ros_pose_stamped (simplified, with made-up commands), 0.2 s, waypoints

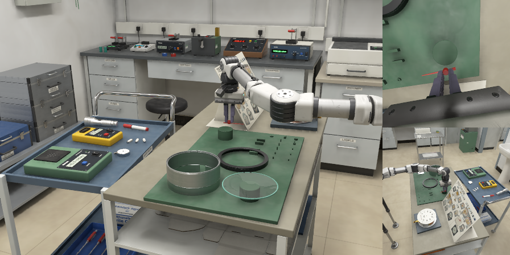R 851 -202 79, 0 -1 -100, 100 6 0, 12. Base. Camera 422 1338 632, 34 -88 -35, -94 -35 -2
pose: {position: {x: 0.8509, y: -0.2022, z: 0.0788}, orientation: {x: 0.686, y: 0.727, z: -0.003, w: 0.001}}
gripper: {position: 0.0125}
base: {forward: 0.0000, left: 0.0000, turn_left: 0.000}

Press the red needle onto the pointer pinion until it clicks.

pose: {position: {x: 0.7774, y: -0.2275, z: 0.1290}, orientation: {x: 0.750, y: 0.662, z: -0.001, w: -0.001}}
gripper: {position: 0.0003}
base: {forward: -0.0006, left: 0.0002, turn_left: 0.000}
